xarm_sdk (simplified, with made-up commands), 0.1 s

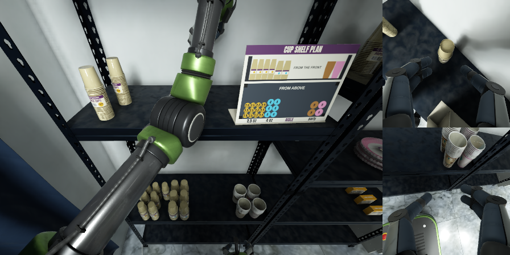R 309 -217 756, 60 -32 -73, -11 -94 32, 55, tips 0 -37 146, 12 35 146, -12 36 146. L 687 -42 1514, 44 33 -84, 65 -76 5, 55, tips 0 37 145, 12 -36 146, -12 -35 146. Base. Head 0 38. Camera 119 -2 1597, 79 0 -62, 0 -100 0
right.set_servo_cartesian([309.3, -217.4, 755.8, 156.5, -36.8, 8.2])
right.set_gripper_position(374)
right.move_thumb(0.0, -37.0, 145.6)
right.move_index(11.5, 35.4, 146.1)
right.move_middle(-11.5, 35.7, 146.4)
left.set_servo_cartesian([686.5, -41.6, 1514.1, 176.8, -33.1, 42.3])
left.set_gripper_position(371)
left.move_thumb(0.0, 36.5, 144.7)
left.move_index(11.5, -35.8, 146.4)
left.move_middle(-11.5, -35.3, 146.2)
base.move(0.0, 0.0, 0.0)
head.move(0.0, 38.0)

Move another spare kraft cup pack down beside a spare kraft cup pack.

right.set_servo_cartesian([308.9, -217.5, 755.9, 156.5, -36.8, 8.2])
right.set_gripper_position(375)
right.move_thumb(0.0, -36.9, 145.6)
right.move_index(11.5, 35.8, 146.2)
right.move_middle(-11.5, 35.5, 146.4)
left.set_servo_cartesian([709.9, -26.8, 1517.9, 179.6, -30.5, 40.4])
left.set_gripper_position(374)
left.move_thumb(0.0, 36.8, 144.8)
left.move_index(11.5, -36.2, 146.4)
left.move_middle(-11.5, -35.6, 146.2)
base.move(0.0, 0.1, 0.0)
